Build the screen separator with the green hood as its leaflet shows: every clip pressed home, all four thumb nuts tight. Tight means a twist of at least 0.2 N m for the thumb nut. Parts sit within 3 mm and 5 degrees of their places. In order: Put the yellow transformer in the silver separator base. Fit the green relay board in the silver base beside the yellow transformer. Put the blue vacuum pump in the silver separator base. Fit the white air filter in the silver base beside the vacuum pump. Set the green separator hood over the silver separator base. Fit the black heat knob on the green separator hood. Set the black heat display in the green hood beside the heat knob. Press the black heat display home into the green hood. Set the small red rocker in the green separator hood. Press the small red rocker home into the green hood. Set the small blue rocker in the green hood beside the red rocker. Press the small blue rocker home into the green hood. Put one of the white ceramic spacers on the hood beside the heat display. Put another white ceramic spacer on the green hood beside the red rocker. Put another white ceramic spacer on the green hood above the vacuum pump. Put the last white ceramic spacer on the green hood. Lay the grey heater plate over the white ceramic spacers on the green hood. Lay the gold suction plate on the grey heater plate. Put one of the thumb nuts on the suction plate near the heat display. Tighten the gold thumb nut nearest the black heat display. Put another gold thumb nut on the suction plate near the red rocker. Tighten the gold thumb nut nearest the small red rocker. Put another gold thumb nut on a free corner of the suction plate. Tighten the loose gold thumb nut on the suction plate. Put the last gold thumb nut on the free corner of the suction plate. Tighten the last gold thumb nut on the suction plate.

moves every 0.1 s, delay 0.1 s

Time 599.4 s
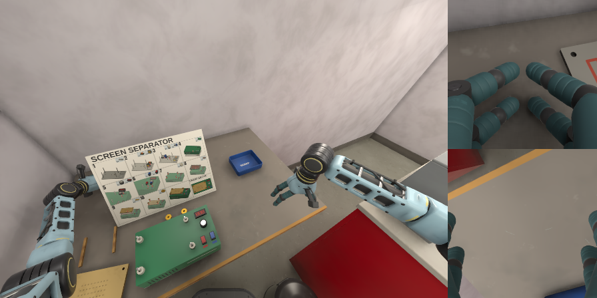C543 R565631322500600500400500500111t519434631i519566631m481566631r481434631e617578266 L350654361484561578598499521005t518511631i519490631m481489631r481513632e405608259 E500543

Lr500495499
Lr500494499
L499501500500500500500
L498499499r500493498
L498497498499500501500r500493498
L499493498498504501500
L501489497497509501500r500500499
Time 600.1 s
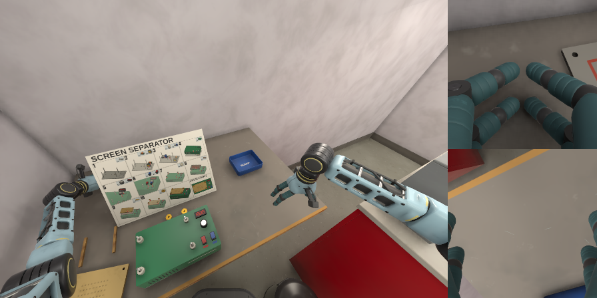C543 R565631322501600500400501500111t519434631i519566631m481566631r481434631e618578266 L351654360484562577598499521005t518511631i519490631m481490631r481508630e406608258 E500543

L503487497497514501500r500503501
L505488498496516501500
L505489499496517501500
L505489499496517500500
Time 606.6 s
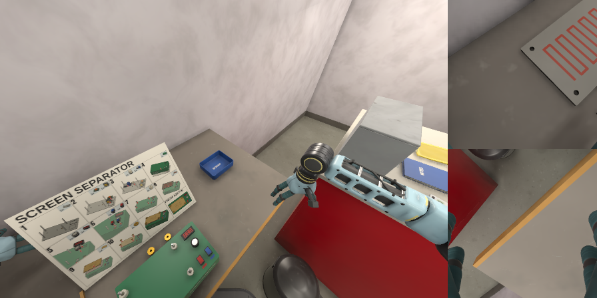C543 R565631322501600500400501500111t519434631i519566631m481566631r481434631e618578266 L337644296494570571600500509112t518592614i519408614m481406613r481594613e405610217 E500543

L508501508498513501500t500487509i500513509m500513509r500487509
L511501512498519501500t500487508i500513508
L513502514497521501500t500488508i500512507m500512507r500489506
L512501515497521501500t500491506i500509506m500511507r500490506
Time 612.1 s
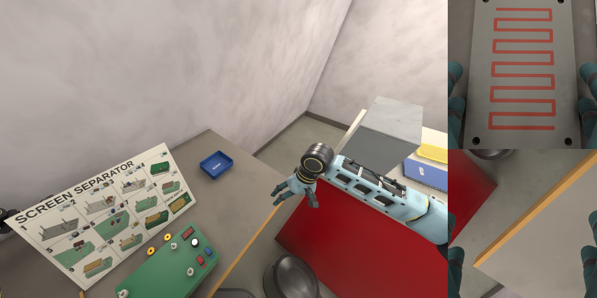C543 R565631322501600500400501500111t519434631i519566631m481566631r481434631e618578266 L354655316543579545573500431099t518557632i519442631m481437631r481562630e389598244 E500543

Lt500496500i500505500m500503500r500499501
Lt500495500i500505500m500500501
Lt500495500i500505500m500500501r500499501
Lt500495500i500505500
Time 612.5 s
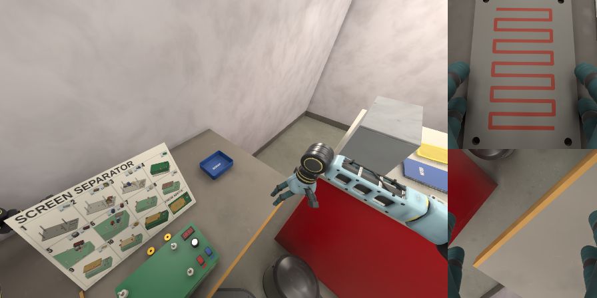C543 R565631322501600500400501500111t519434631i519566631m481566631r481434631e618578266 L354655316543579545573500431089t518552631i519447631m481437631r481563631e389597244 E500543

Lt500495500i500505500
Lt500495500i500505500
Lt500495500i500505500
Lt500495500i500505500
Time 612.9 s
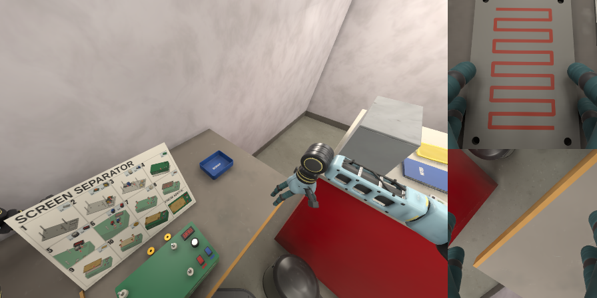C543 R565631322501600500400501500111t519434631i519566631m481566631r481434631e618578266 L354655316543579545573500431076t518545631i519453631m481437631r481563631e389597244 E500543

Lt500495500i500505500
Lt500495500i500505500
Lt500495500i500505500
Lt500495500i500505500
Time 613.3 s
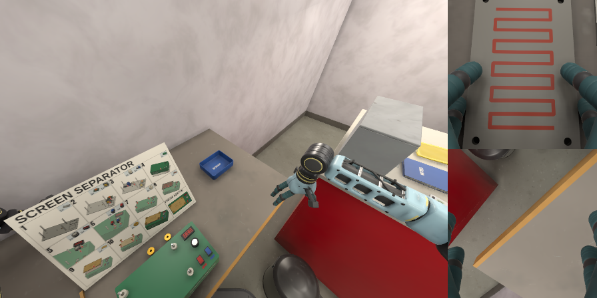C543 R565631322501600500400501500111t519434631i519566631m481566631r481434631e618578266 L354655316543579545573500431066t518540631i519458631m481437631r481563631e389597244 E500543

Lt500495500i500505500
Lt500495500i500505500
Lt500495500i500505500
Lt500495500i500505500
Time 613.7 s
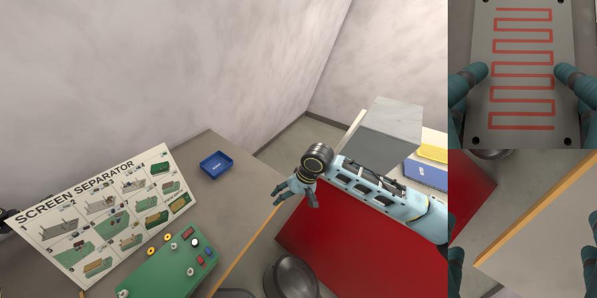C543 R565631322501600500400501500111t519434631i519566631m481566631r481434631e618578266 L354655316543579545573500431054t518534631i519463631m481437631r481563631e389597244 E500543

Lt500495500i500505500
Lt500495500i500505500
Lt500495500i500505500
Lt500495500i500505500
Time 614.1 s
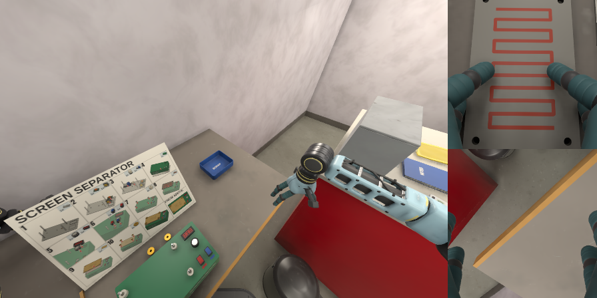C543 R565631322501600500400501500111t519434631i519566631m481566631r481434631e618578266 L354655316543579545573500431042t518527631i519469631m481437631r481563631e389597244 E500543

Lt500495500i500505500
Lt500495500i500505500
Lt500495500i500505500
Lt500495500i500505500
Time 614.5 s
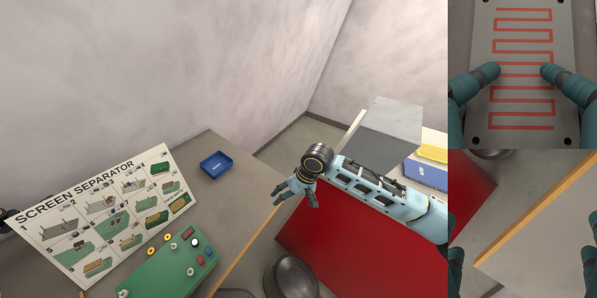C543 R565631322501600500400501500111t519434631i519566631m481566631r481434631e618578266 L354655316543579545573500431030t518521631i519475631m481437631r481563631e389597244 E500543

Lt500495500i500505500
Lt500495500i500505500
Lt500495500i500505500
Lt500495500i500505500
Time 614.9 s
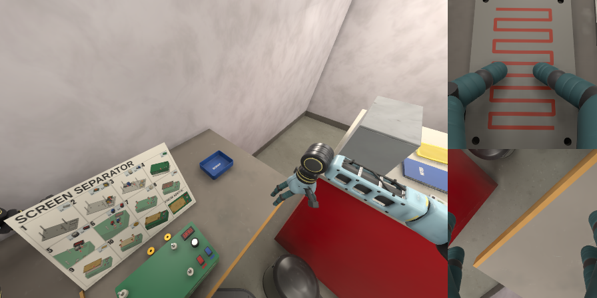C543 R565631322501600500400501500111t519434631i519566631m481566631r481434631e618578266 L354655316543579545573500431018t518515631i519481631m481437631r481563631e389597244 E500543

Lt500495500i500505500
Lt500495500i500505500
Lt500495500i500505500
Lt500495500i500505500
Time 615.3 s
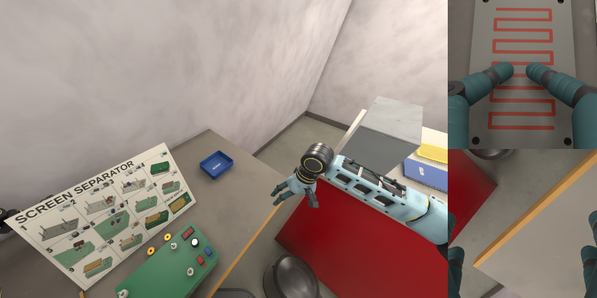C543 R565631322501600500400501500111t519434631i519566631m481566631r481434631e618578266 L354655316543579545573500431007t518509631i519486631m481437631r481563631e389597244 E500543

Lt500495500i500505500
Li500505500
Li500505500
Li500506500
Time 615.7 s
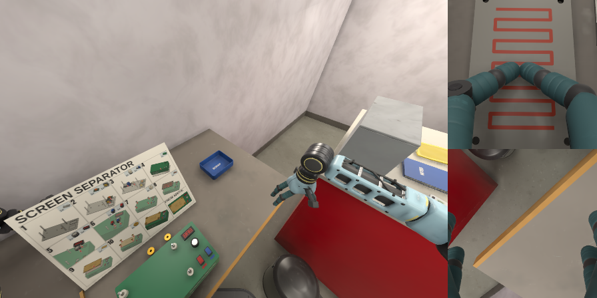C543 R565631322501600500400501500111t519434631i519566631m481566631r481434631e618578266 L354655316543579545573500431000t518505631i519491632m481437631r481563631e389597244 E500543

Lt500497499i500504498m500505502r500495502
Lt500493496i500510495m500513503r500487503
Lt500488494i500516491m500521504r500479504
Lt500487493i500518490m500524504r500475504
Li500518490
hold
Lt500492496i500513493m500516503r500484503
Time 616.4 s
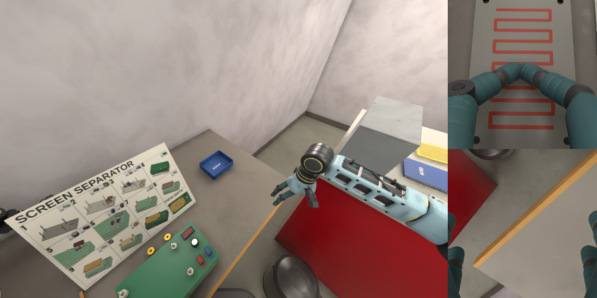C543 R565631322501600500400501500111t519434631i519566631m481566631r481434631e618578266 L354655316543579545573500431000t518504631i519492631m481439632r481561631e389597244 E500543

Lt500496498i500507497m500508502r500492502
hold
Lt500495498
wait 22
L501500499
hold
L500500497500500501500
L498500495499500501500
L496500493
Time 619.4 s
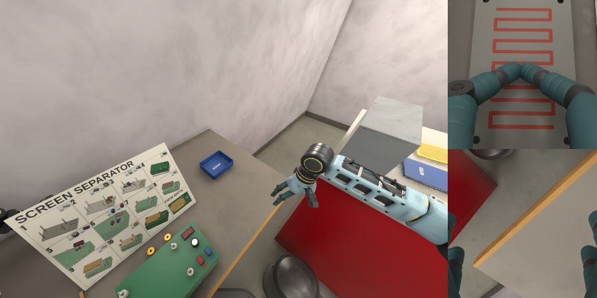C543 R565631322501600500400501500111t519434631i519566631m481566631r481434631e618578266 L354655316542579545573500431000t518504631i519492631m481439632r481561631e389598243 E500543

L494500492499500501500
L492500491499500501500
L491500490498500501500
L489500488498500502500
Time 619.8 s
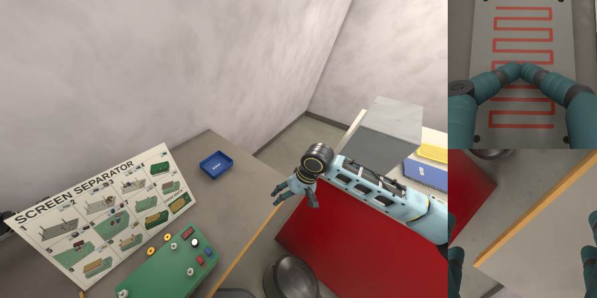C543 R565631322501600500400501500111t519434631i519566631m481566631r481434631e618578266 L352655313541580543573500431000t518504631i519492631m481439632r481561631e388597243 E500543

L488500487497500503500
L487500485497500503500
L486501484496500504500
L485501483496500504500
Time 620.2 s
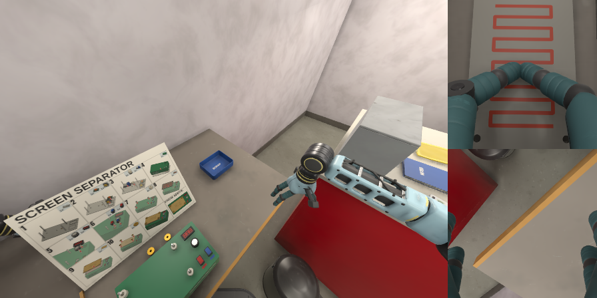C543 R565631322501600500400501500111t519434631i519566631m481566631r481434631e618578266 L347655309539583541573500431000t518504631i519492631m481439632r481561632e387595242 E500543

L483501482495500505500
L482501481495500505500
L482502480494500506500
L481502480494500506500
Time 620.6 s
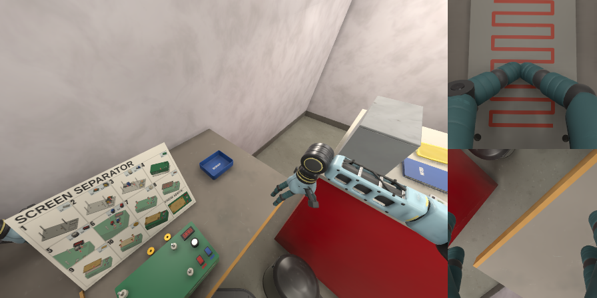C543 R565631322501600500400501500111t519434631i519566631m481566631r481434631e618578266 L342655303534587536573500431000t518504631i519492631m481439632r481561632e385592241 E500543

L480502480493500506500
L480501480493500506500
L481501480493500506500
L482502481494500506500
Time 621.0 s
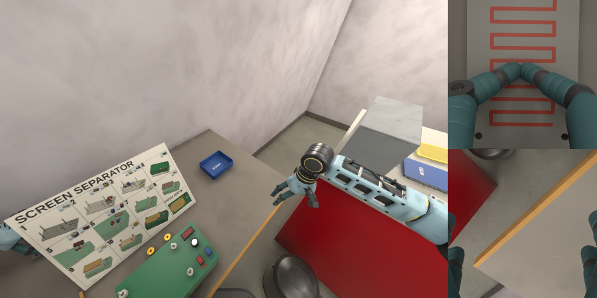C543 R565631322500600500400500500111t519434631i519566631m481566631r481434631e617578266 L336655298529591531573500431000t518504631i519492631m481439632r481561631e384590241 E500543

L483502482494500506500
L485502484494500506500
L487502485494500505500
L488502487495500505500
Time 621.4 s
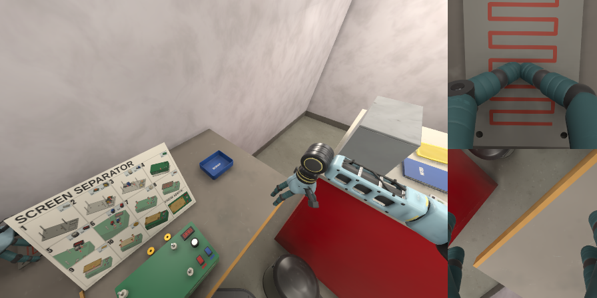C543 R565631322500600500400500500111t519434631i519566631m481566631r481434631e618578266 L330656292523594525573500431000t518504631i519492631m481439632r481561631e383588241 E500543

L489501488496500504500
L491501489496500504500
L493501490497500503500
L494501492497500503500
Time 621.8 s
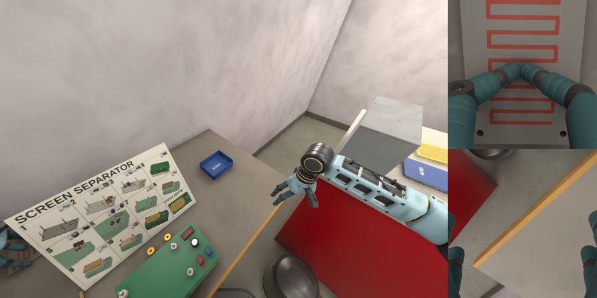C543 R565631322501600500400501500111t519434631i519566631m481566631r481434631e618578266 L327656288518596520573500431000t518504631i519492631m481439632r481561631e382586240 E500543

L495501493
L497501495498500502500
hold
hold
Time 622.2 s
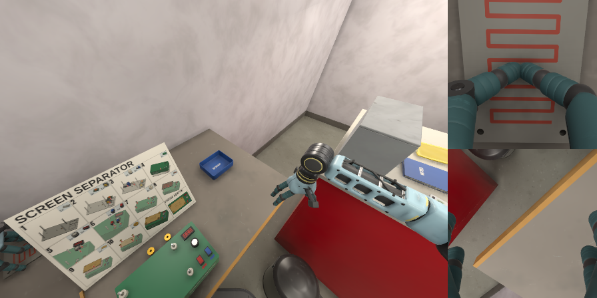C543 R565631322501600500400501500111t519434631i519566631m481566631r481434631e618578266 L325656287516597517573500431000t518504631i519492631m481439632r481561631e381586240 E500543

L500501498
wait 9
L500500499
L501498498t500504502i500498501m500506502r500494502
Lt500533506i500471505m500499500r500501500
Lt500551503i500446500m500493498r500507498
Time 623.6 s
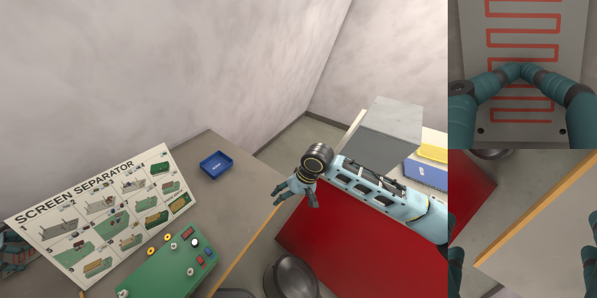C543 R565631322501600500400501500111t519434631i519566631m481566631r481434631e618578266 L325656287516597517573500431000t518506632i519491632m481439632r481561632e381586239 E500543

Lt500552498i500444497m500492498r500509498
Lt500546490m500493498
Lt500524492
L501499500t500508496i500493497
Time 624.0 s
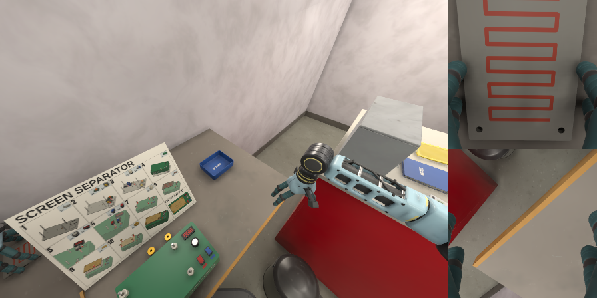C543 R565631322501600500400501500111t519434631i519566631m481566631r481434631e618578266 L325656286516597517573500431112t519567631i519435632m481432630r481569630e382586239 E500543

Lt500499500
Lt500497501
Lr500499500
hold
hold
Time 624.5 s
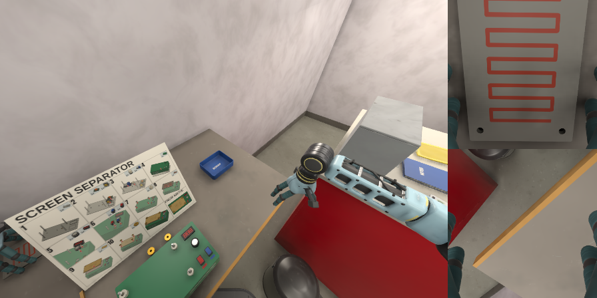C543 R565631322501600500400501500111t519434631i519566631m481566631r481434631e618578266 L325656287516597517573500431112t519569629i519431630m481431630r481569630e382586240 E500543

hold
hold
L501498499
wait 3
L504498502497500503500
L508499506494500506500
L511499509492500508500
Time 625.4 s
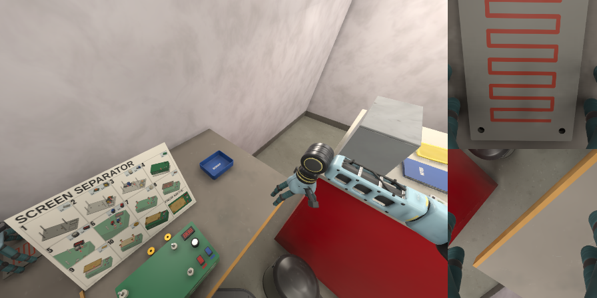C543 R565631322501600500400501500111t519434631i519566631m481566631r481434631e618578266 L326655287514598514573500431112t519569629i519431630m481431630r481569630e382587238 E500543

L512499510491500509500
L512499510490500509500
L512499509491500509500
L509499507494500506500
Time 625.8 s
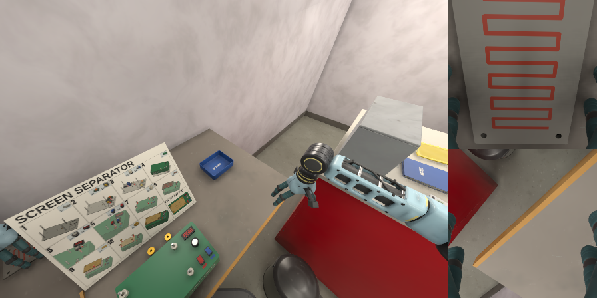C543 R565631322501600500400501500111t519434631i519566631m481566631r481434631e618578266 L329655290505600505573500431112t519569629i519431630m481431630r481569630e382588237 E500543

L505499503497500504500
hold
hold
hold
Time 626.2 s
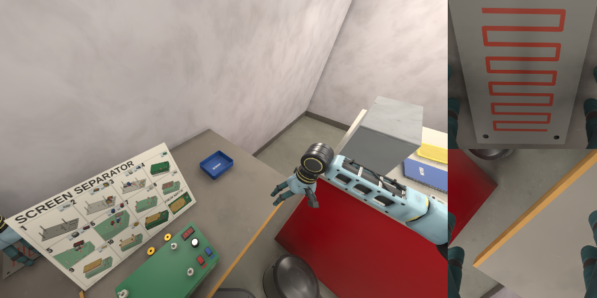C543 R565631322501600500400501500111t519434631i519566631m481566631r481434631e618578266 L330655291500600501573500431112t519569629i519431630m481431630r481569630e383588236 E500543

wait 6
L501500499
L501501499
L501502499
L501503499
L501504499
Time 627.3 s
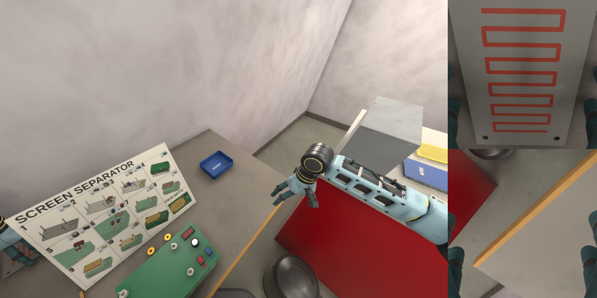C543 R565631322501600500400501500111t519434631i519566631m481566631r481434631e618578266 L330656291500600501573500431112t519569629i519431630m481431630r481569630e383588236 E500543

L501504499
L501504499500500500500
L501503499
L501502499
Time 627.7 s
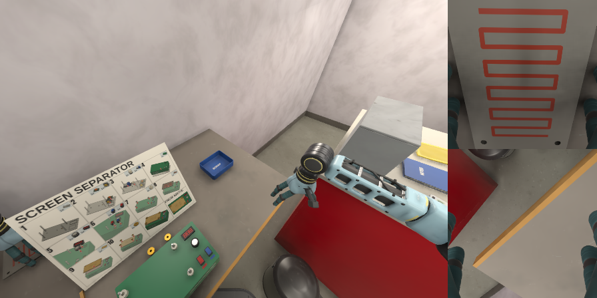C543 R565631322501600500400501500111t519434631i519566631m481566631r481434631e618578266 L330657291500600501573500431112t519569629i519431630m481431630r481569630e383589237 E500543

L501502499
L501499499
Lm500501500
hold
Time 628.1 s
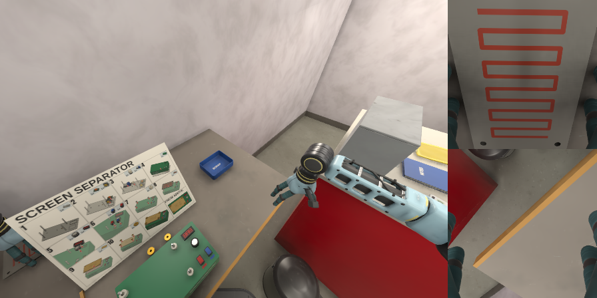C543 R565631322501600500400501500111t519434631i519566631m481566631r481434631e618578266 L330658291500600500573500431112t519569629i519431629m481430629r481569630e383589237 E500543

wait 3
Lt500496502i500504502m500504502r500495502
L501501499
Li500504502
Lt500495501i500504501m500504501r500496501
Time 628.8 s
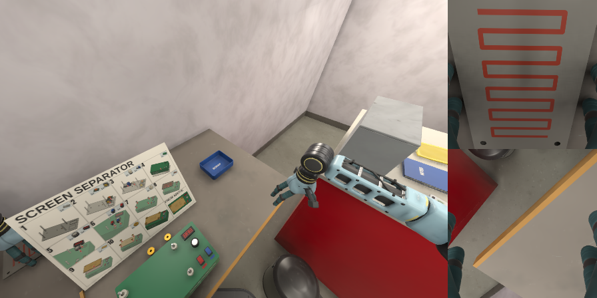C543 R565631322501600500400501500111t519434631i519566631m481566631r481434631e618578266 L330657291500600500573500431112t519567630i519433630m481433630r481567630e383589237 E500543

Lt500494501i500504501
L500502499t500494500i500506500m500506500r500494500
Lt500494500i500506500m500506500r500494500
Lt500494501i500504501m500504501r500493501
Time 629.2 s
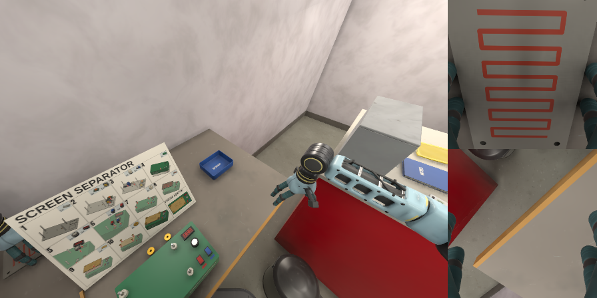C543 R565631322501600500400501500111t519434631i519566631m481566631r481434631e618578266 L330658291500600500573500431109t519562630i519436630m481436630r481563630e383589237 E500543

Lt500498501i500500501m500501501r500493501
Lr500492501
hold
Lt500492502i500512503m500512503r500490503
Lt500485503i500524505m500524505r500479504
Lt500478503i500535504m500535504r500468503
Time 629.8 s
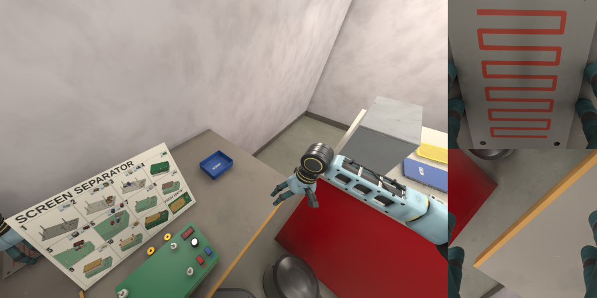C543 R565631322500600500400500500111t519434631i519566631m481566631r481434631e617578266 L330657292500600501573500431107t519560631i519437631m481437631r481560631e383589237 E500543

Li500533504
Lr500468502
Lt500484503i500525504m500525504r500475503
L500507498t500490500i500516500m500516500r500483500
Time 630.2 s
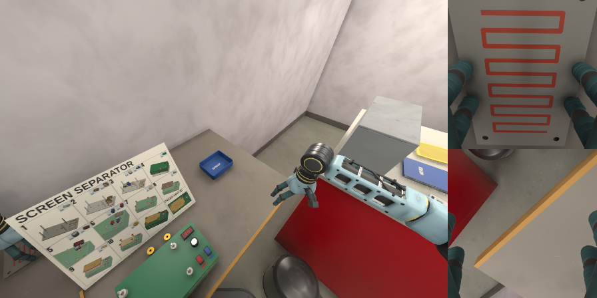C543 R565631322500600500400500500111t519434631i519566631m481566631r481434631e617578267 L329656292500600501573501431085t519550633i519449634m481449633r481549633e382589238 E500543

L500506498t500490500i500518500m500518500r500482500
L500505498t500489500i500519500m500520500r500480500
L500504498t500488500i500521500m500521500r500478499
Lt500487500i500522500m500523500r500477499
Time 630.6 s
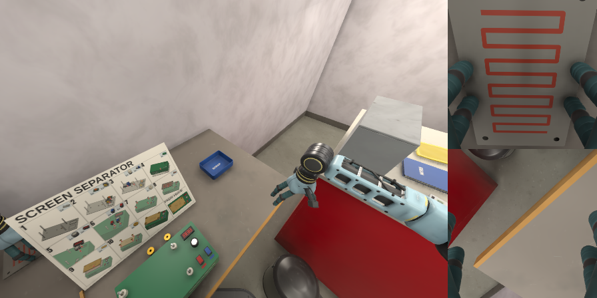C543 R565631322500600500400500500111t519434631i519566631m481566631r481434631e617578266 L330656292500600501573501431085t519550632i519449633m481449633r481549632e382588237 E500543

Lt500486500i500524500m500525500r500475499
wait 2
L500500499
hold
L500499498
L500497498
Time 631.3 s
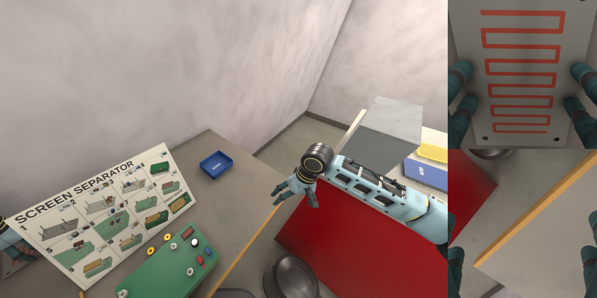C543 R565631322501600500400501500111t519434631i519566631m481566631r481434631e618578266 L330656292500600501573501431085t519550632i519449633m481449633r481549632e383588236 E500543

L500495498
L500492497
hold
hold
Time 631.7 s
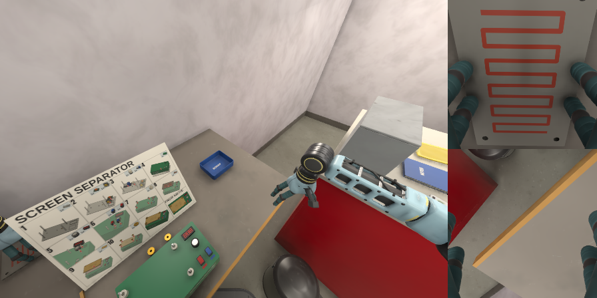C543 R565631322501600500400501500111t519434631i519566631m481566631r481434631e618578266 L330655291500600501573500431085t519550632i519449633m481448633r481549632e383588235 E500543

L501497499
L500497499
hold
L501498499
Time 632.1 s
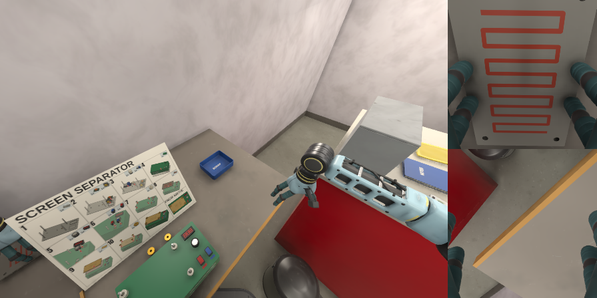C543 R565631322501600500400501500111t519434631i519566631m481566631r481434631e618578266 L330654291500600501573500431085t519550632i519449633m481448633r481549632e383588235 E500543

hold
hold
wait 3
Le502504503
L501498499e507512507
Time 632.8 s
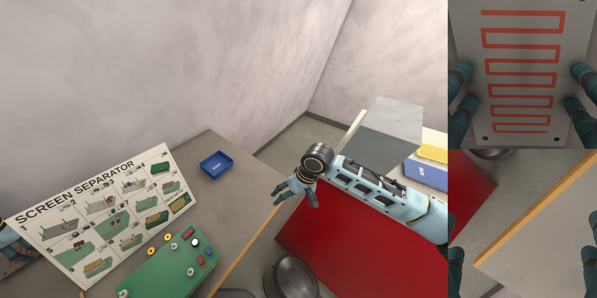C543 R565631322501600500400501500111t519434631i519566631m481566631r481434631e618578266 L330654291500600501573500431085t519550632i519449633m481448633r481549632e383588235 E500543

Le512519511
Le515522514
Le516522516
hold
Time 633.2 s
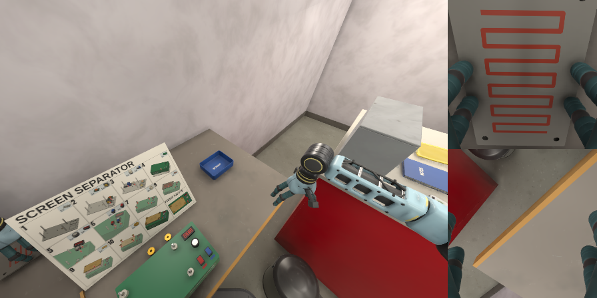C543 R565631322501600500400501500111t519434631i519566631m481566631r481434631e618578266 L330654291500600501573500431085t519550632i519449633m481449633r481549632e387595239 E500543

hold
hold
hold
hold
